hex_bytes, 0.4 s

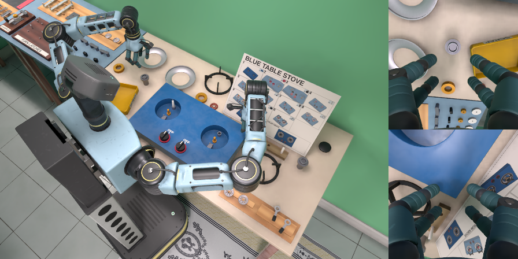R 183 1011 647, -1 100 0, 10 0 99, 36, tips 19 -26 131, 19 26 131, -19 26 131, -19 -25 131. L -277 955 971, 0 100 0, -48 -1 -88, 45, tips 19 31 131, 19 -30 131, -19 -30 131, -19 30 131. Base. Camera 1120, -3 85 53, 100 3 0

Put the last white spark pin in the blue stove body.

39A652803800800800AC8800800800800800800800800800800800800800800800800800800983800800800800800800800800800800800800800800800
